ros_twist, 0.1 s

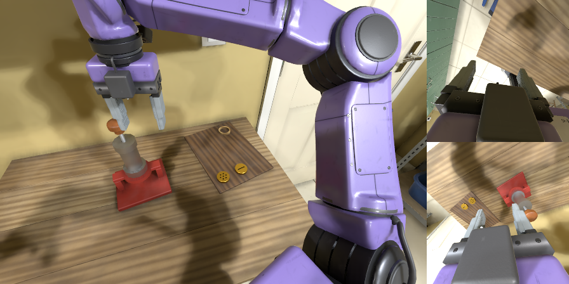R 440 -102 311, 1 0 -100, 53 85 1, 62. L 438 390 216, 0 0 -100, 0 -100 0, 94. Base. Head -35 44. Camera 117 -47 541, 59 -41 -69, -57 -82 0

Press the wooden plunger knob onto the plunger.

right_twist: {linear: {x: 0.000, y: 0.000, z: 0.000}, angular: {x: 0.00, y: 0.00, z: 0.00}}
right_gripper: {position: 0.062}
left_twist: {linear: {x: 0.000, y: 0.000, z: 0.000}, angular: {x: 0.00, y: 0.00, z: 0.00}}
left_gripper: {position: 0.094}
cmd_vel: {linear: {x: 0.000, y: 0.000}, angular: {z: 0.00}}
head: {pan: 0.00, tilt: 0.00}
